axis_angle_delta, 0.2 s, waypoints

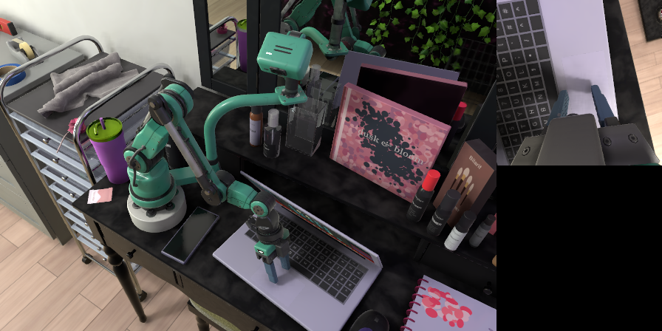R 263 243 29, 34 13 -93, 57 -82 9, 35. Camera 677 67 807, -68 18 -71, 25 97 0

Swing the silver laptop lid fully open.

position: 0.0 0.1 -0.5; rotation: -0.98 -0.19 -0.07 7.4; gripper: 3.6
